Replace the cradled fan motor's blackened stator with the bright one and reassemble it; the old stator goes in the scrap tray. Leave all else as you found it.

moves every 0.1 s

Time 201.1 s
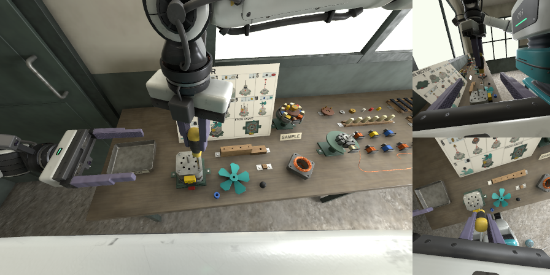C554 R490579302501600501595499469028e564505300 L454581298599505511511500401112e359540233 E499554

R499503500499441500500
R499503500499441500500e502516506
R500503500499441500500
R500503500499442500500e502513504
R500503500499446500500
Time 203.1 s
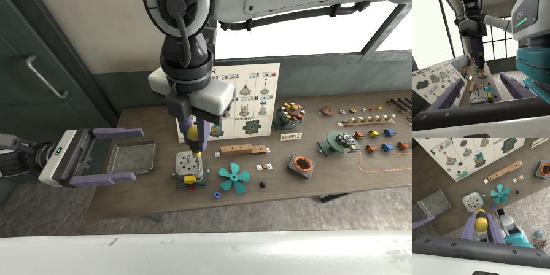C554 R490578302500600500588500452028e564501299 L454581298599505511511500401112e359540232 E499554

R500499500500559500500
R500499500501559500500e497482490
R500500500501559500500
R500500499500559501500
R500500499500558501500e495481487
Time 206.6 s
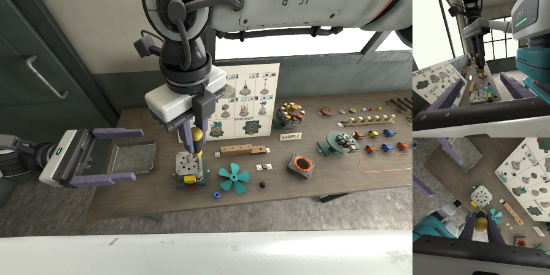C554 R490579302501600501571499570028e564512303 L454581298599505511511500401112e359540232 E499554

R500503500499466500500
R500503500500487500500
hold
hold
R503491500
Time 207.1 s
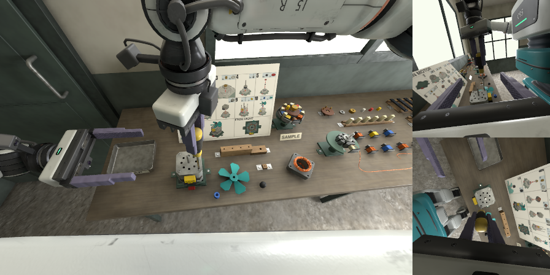C554 R490579302501600501538499593028e564514304 L454581298599505511511500401112e359540232 E499554

R508481499
R525482496500501500500e525490493
R543491493500503500500 L500500500500501501500
R551497493499509500500 L502502500500506506500
R552499493499516500500 L503505501500511511500
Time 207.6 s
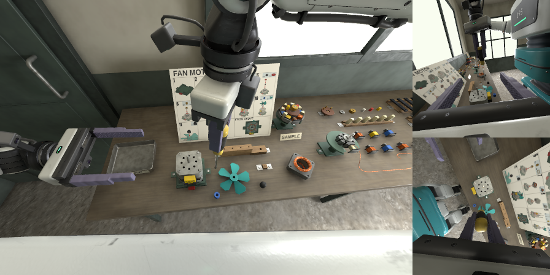C554 R506572299500600501544500590028e581511299 L454581298599509507507500400112e359540234 E499554

R551499493500520499500e549500478 L502507501500517516500
R551499493500521499500e548502474 L502508501501521520500
R552500493499522499500e547506470 L502509502504522522500e510497540
R552500493499522500500e547508465 L502510503506521522500e511493544
R550499492500521500500e543510462 L501509503507521522500
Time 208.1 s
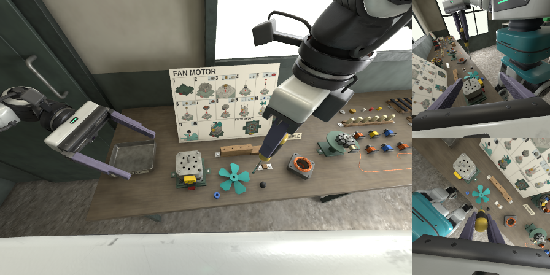C554 R534572295499600500576500565028e608514283 L456586299585544473469501405112e363540253 E499554

R548500492500520499500e537512462 L501509503509522521500
R538500495500516499500e527510468 L502508504511522519500
R527500497499512499500e518507477 L502508505512522518500
R514500498 L502508506514522517500
L504508507515522516497
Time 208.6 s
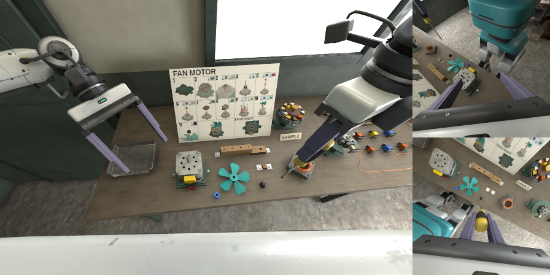C554 R552572292500600500590500543028e622519268 L456591301547578458432500426112e375533274 E499554

L507508508516522514497
L510508509517522513496
L517509508519522511500
L525510508520522509500
L536512507520522507500e539485525
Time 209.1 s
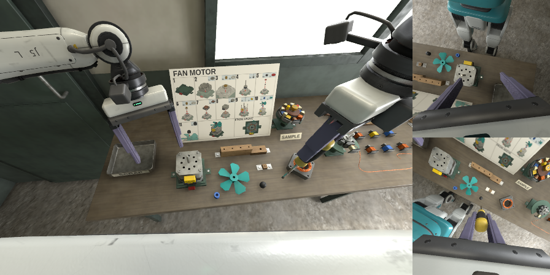C554 R552573292500600500590500543028e622519269 L464595306510597476408500461109e390526289 E499554

L542513506519521506495
L537510505516517504500
L527507504511512501500
R499499500 L514503502506506500500
hold
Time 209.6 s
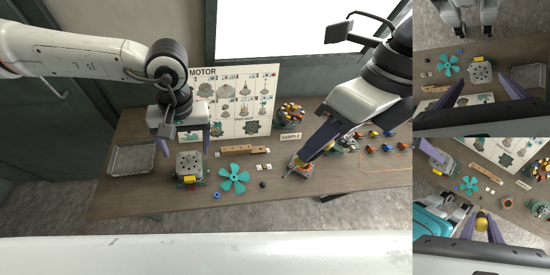C554 R552572292500600500590500544028e622519268 L481600309500600499401500488104e408522298 E499554

hold
L500500500500500499500
hold
hold
L500512501500500500497
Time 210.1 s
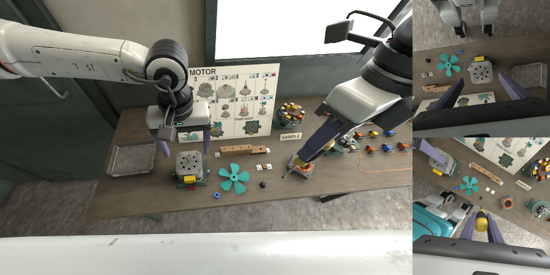C554 R552572292500600500590500544028e622519268 L481600308500600500401500489104e408522298 E499554

L500524501500500500496
L500533501
L501537501500501500500
L501534500
L500528500
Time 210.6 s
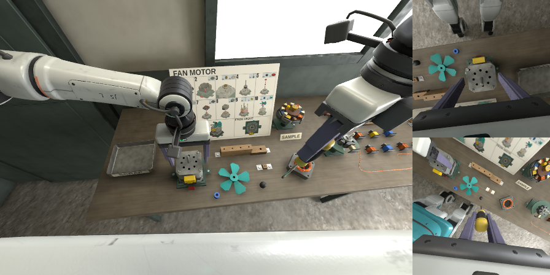C554 R552572292500600500590500544028e622519268 L481615309500600500401500490100e409531300 E499554

L499521500
L500515500
L500507500
hold
L500500500
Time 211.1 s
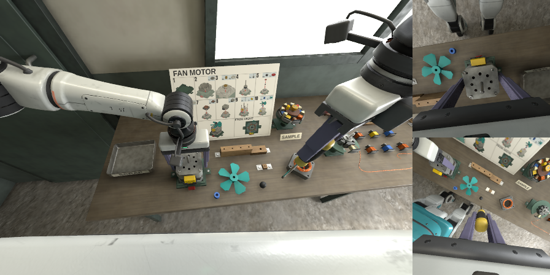C554 R552572292500600500590500544028e622519268 L481624309500600500401500490100e410535300 E499554

L500500500500500500476
hold
hold
hold
hold
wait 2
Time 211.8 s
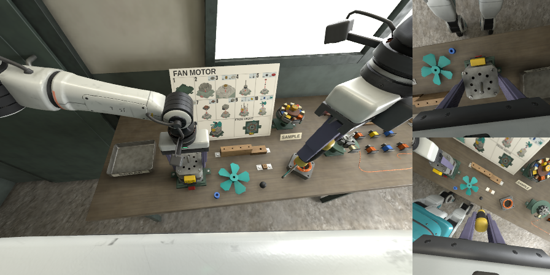C554 R552572292500600500590500544028e622519268 L481624309500600500401500490088e410535300 E499554

hold
hold
hold
L501496499
L500492499e498493499
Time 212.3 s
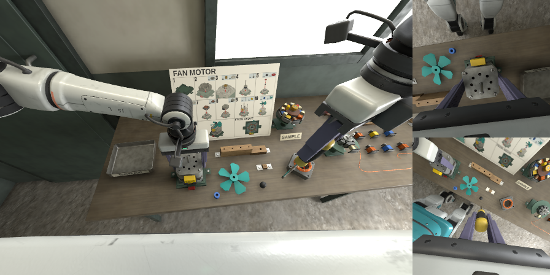C554 R552572292500600500590500544028e622519268 L481624309500600500401500490088e410535300 E499554

L501489500e500491500
L501488500
L501490501
hold
hold
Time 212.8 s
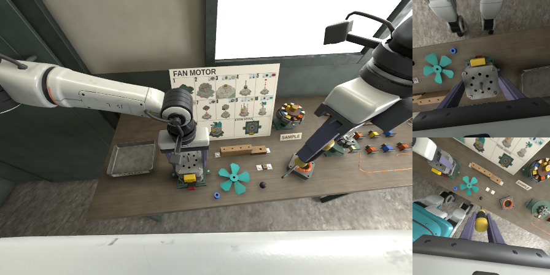C554 R552573292500600500590500544028e622519268 L481622309500600500401500490088e410533300 E499554

hold
hold
hold
hold
L501499499
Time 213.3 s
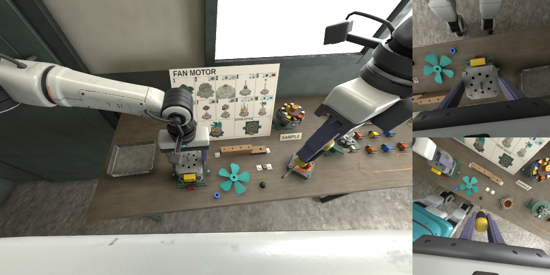C554 R552573292500600500590500544028e622519268 L481622309500600500401500490088e410533300 E499554

L501501499
L501503499
L500505499
L500506499
L500506499
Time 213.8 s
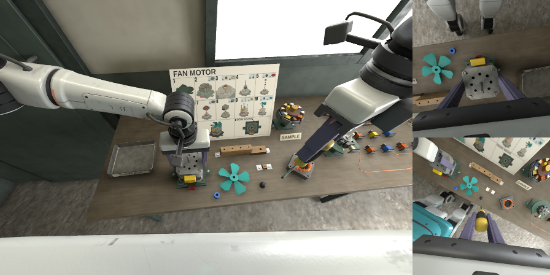C554 R552573292500600500590500544028e622519269 L481623309499600501401499490088e411534301 E499554

L500504500
hold
hold
hold
L500502500
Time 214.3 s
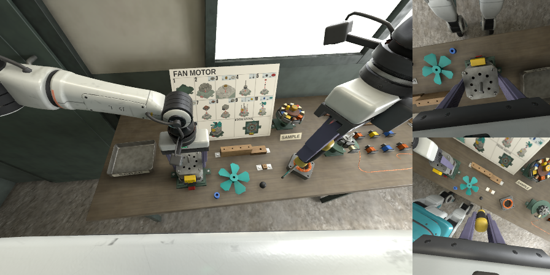C554 R552573292500600500590500544028e622519269 L481624309500600500401500490088e410534300 E499554

hold
hold
hold
hold
L500501500500500500516
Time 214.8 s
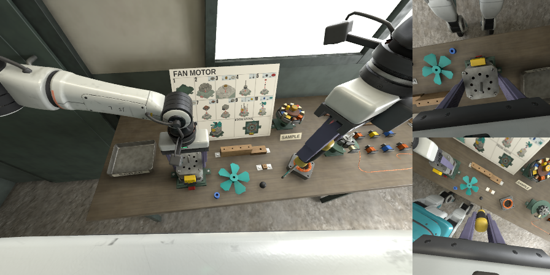C554 R552573292500600500590500544028e622519269 L481624309500600500401500490088e410535300 E499554

hold
hold
hold
L500501500500500501500
hold
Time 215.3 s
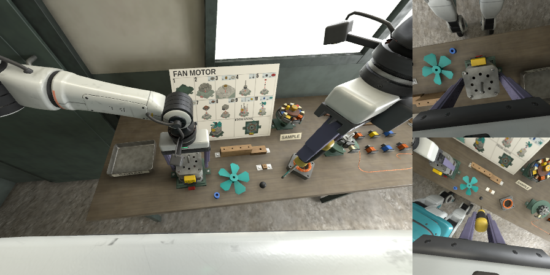C554 R552573292500600500590500544028e622519268 L482624309500600500401500490104e410535300 E499554

L499499500
L499489500
R499500500 L500475500
R489500501 L500461499
R475500503 L499452500500499500500
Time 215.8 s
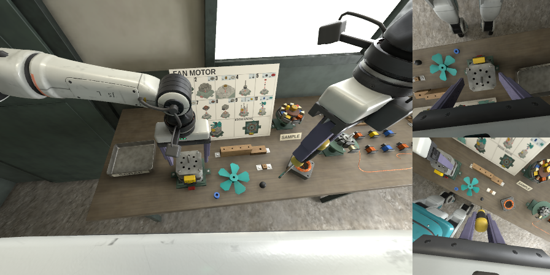C554 R550573293500600500590500544028e620518270 L481614309500600500401500490104e409529300 E499554

R460499504 L488458499496491499500
R450500505e461483538 L474472497491482498500
R446500505e455482536 L466483496488476497500e464497481
R445499505e452485533 L464489496487473496500e461501477
R446500505e450488529 L467491495487472494500
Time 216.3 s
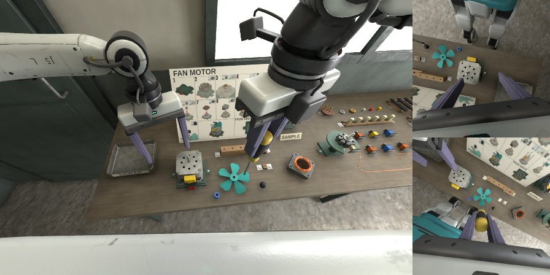C554 R521572295501600500590499544028e598510290 L466598307510598483412500452104e393524291 E499554

R446501506 L470492495486473492500
R445500506 L477491494485476489500
R445500505501501501500 L485491493485478486500
R448500505501504501500e450494510 L491492492486479484500
R452500505500508501500e454493505 L493491492486479483503
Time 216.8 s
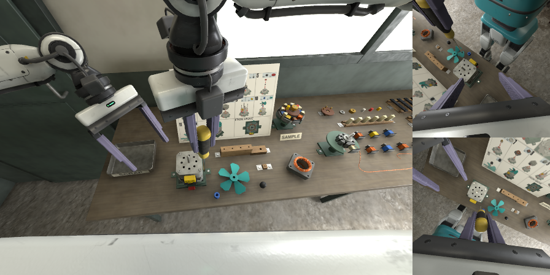C554 R494573298501600500591499541028e569506300 L457594304540586470439501420104e374531274 E499554

R465500504500520501500 L496491493487480481500
R480500502501533501500 L498490494489481479504
R491500502501539501500 L499489494491481477500
R494500501501540501500 L499489494492482477500
R495501501500540500500e494489494 L499489495493483476500
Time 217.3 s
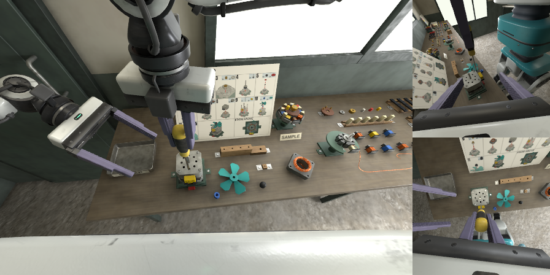C554 R482573299500600500597500476028e558502300 L455588300584551480476501403108e363539252 E499554

R495501501500540500500e493488493 L500489496495482475504
R495501501500540500500e494489494 L500488495496482475500
R496501500500540501500e495489494 L499488496498483475500
R496501500500540501500 L498491498500486479500
R497501501500540500500 L498493499501490485500
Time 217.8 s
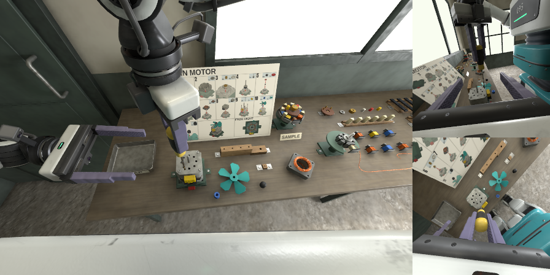C554 R480574299500600500553500415028e554495296 L454582298599510507507500400112e359540234 E499554

R497501501500540500500 L499495499500495492500
R497501500500540500500 L500498500500498497500
R497500500501540500500e492486490
R497500500500540500500
R497501500500541500500
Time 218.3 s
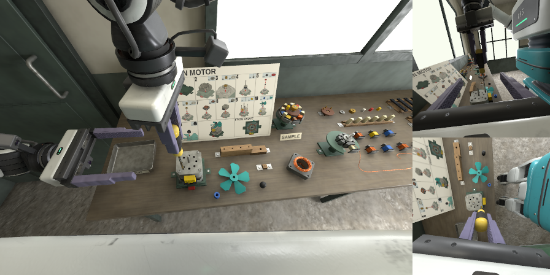C554 R478575299500600500487500401028e551489292 L454581298599505511511500401112e359540233 E499554

R497501501500541500500
R497501501501540500500e491487488
R497501500501540500500
R497501500500540500500
R498501500500540501500
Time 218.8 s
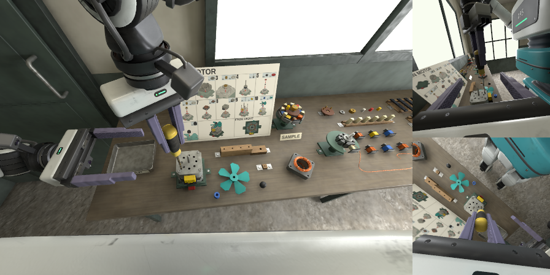C554 R477575300500600500416500445028e546483286 L454581298599505510510500401112e359540233 E499554

R498501500500540500500 L500500500
R498501500500540500500e488488485
R497501500500540500500
R497500500501540500500
R498500501501540500500
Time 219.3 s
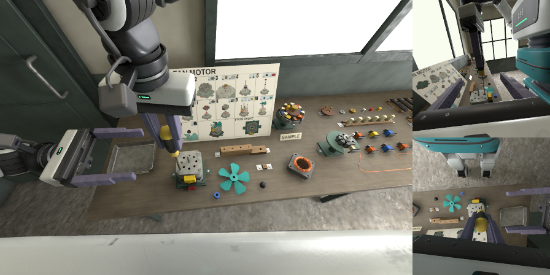C554 R475576300500600501402500519028e540477278 L454581298599505510510500401112e359540233 E499554

R498501501500540500500
R497501500500540500500e494499496
R498501500500539500500e499502503
R499501500500532500500e499501501
R499501500500524500500e500502502
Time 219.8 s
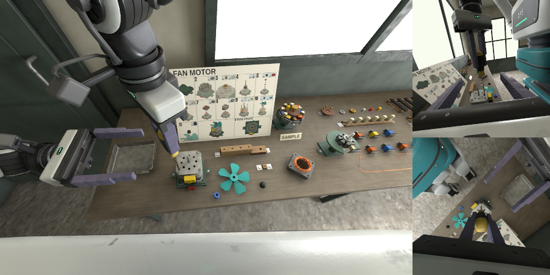C554 R474577300500600500436500577028e537476276 L454581298599505511511500401112e359540233 E499554

R499500500500514500500
hold
hold
hold
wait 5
R499505500500501500500
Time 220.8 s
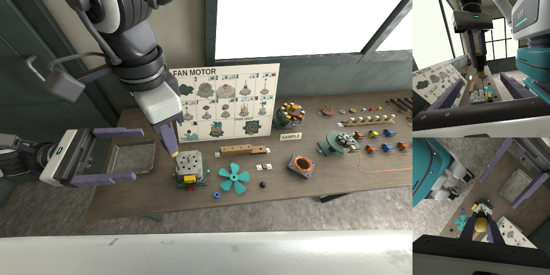C554 R474577300500600500443500582028e537477276 L454581298599505511511500401112e359540233 E499554

R499510500500497500500
R500508499500476500500
R500504500500454500500
R501504500499444501500
R501504500499443501500
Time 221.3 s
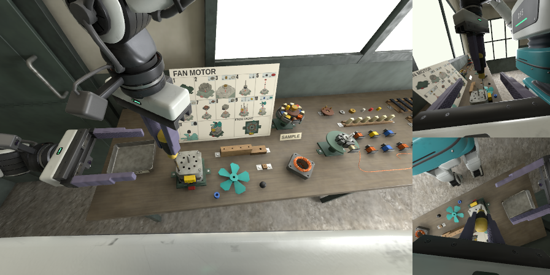C554 R474579300500600500407500538028e540481283 L454581298599505511511500401112e359540233 E499554

R501503500500443500500
R500503500500441500500
R500502500500439501500
R500502500500437501500
R501502500500436500500
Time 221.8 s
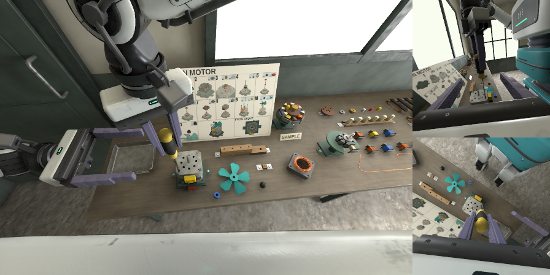C554 R474579300500600500420500439034e546491292 L454581298599505511511500401112e359540233 E499554

R500502500500437500500
R501502500499438500500e506517512
R501502500499438500500
R500502500500438500500
R500501500500439500500
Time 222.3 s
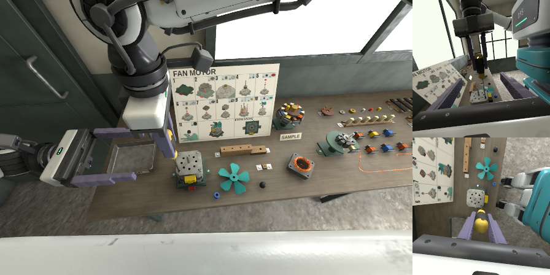C554 R474579300500600500507500400033e548500298 L454581298599505511511500401112e359540233 E499554

R501501501500438500500
R500501501500438500500e501514506
R500501501500439500500
R499501501501439500500
R499501501501440500500
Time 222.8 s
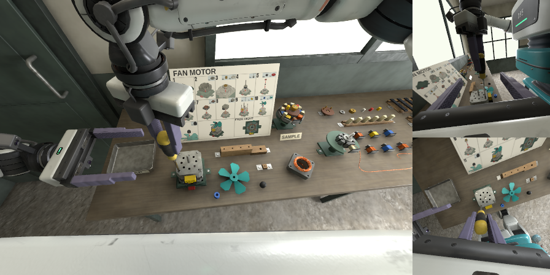C554 R474579300500600500596500473029e549508302 L454581298599505511511500401112e359540233 E499554

R499501501500441500500
R499501500500440500500e500509503
R499501500501440501500
R500501498500439500500
R500501498500443500500
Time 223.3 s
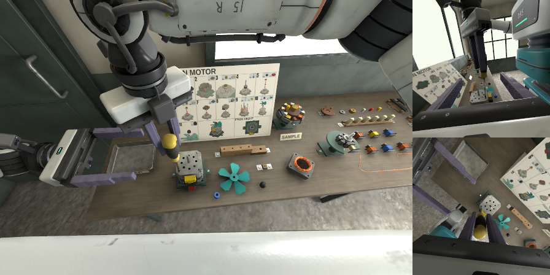C554 R474579300500600500569500572028e549514304 L454581298599505511511500401112e359540233 E499554

R501500499500464500500
R501500501500487500500
hold
hold
hold
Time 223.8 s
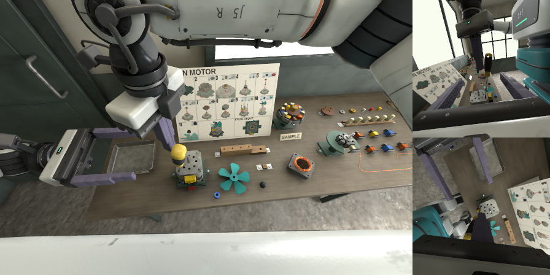C554 R474580300500600500543500590000e549516304 L454581298599505511511500401112e359540233 E499554

hold
hold
hold
hold
hold
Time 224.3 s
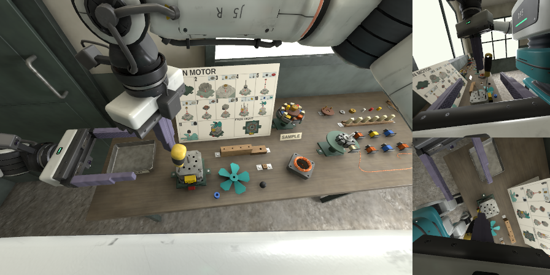C554 R474580300500600500543500590000e549516304 L454581298599505511511500401112e359540233 E499554

hold
hold
hold
hold
hold
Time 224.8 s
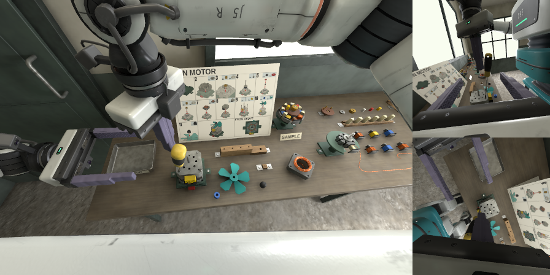C554 R474579300500600500543500590000e549516304 L454581298599505510511500401112e359540233 E499554

hold
hold
R500500501500504500510
R500499501500510500509
R499498501500515500500
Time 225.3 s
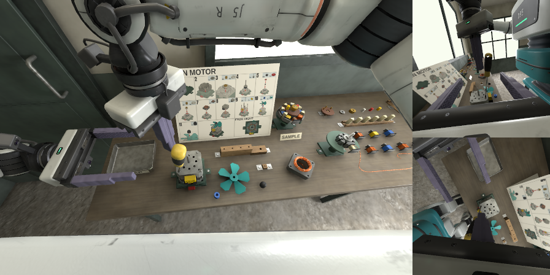C554 R474579300500600500549500587004e549516304 L454581298599505510511500401112e359540233 E499554

R499498501500518500537
R499498501500519500500
R499498501500518500540
R500498501500514500540
R500498500500510500540
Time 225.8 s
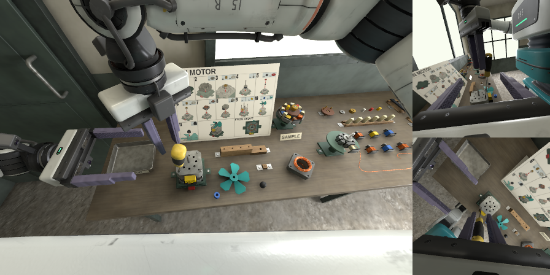C554 R473578301500600500575500567042e549514304 L454581298599505510511500401112e359540233 E499554

R500499500500505500524
R501500499
R503501496503500502500
R506502492506500504500
R507502490506500505500
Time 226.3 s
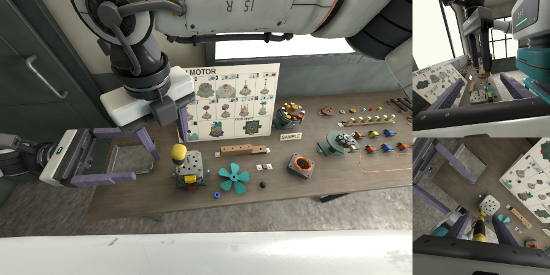C554 R474578300498600503578500563066e552513304 L454581298599505510510500401112e359540233 E499554

R507502491506500506500
R508501491507500506500
R508501491507500505500
R507502491506500505500
R506502492505500504500
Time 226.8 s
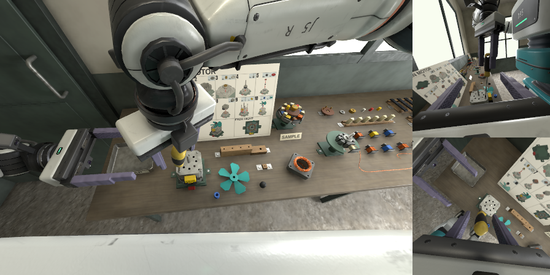C554 R479579295487598516578500563066e561511303 L454581298599505510510500401112e359540233 E499554

R504501495503500502500
hold
hold
hold
hold
